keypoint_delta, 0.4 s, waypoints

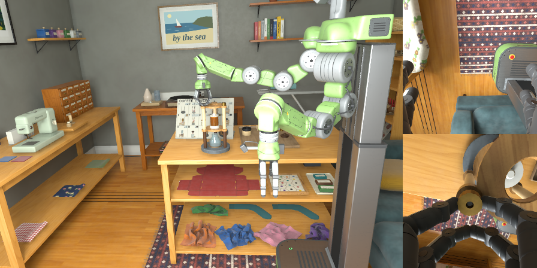R -6 375 1752, 0 100 0, 99 0 16, 20, tips 18 -18 146, 18 18 146, -18 5 140, -18 -5 140. L 197 466 892, -1 100 0, 14 0 99, 126, tips 18 74 147, 18 -74 147, -18 -74 147, -18 74 147. Base. Camera 685, -2 31 95, 100 5 0

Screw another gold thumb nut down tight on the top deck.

R485499505521500523481500476t500534479i500453468m500469478r500530479 L500500500502499500502500500 B500500500
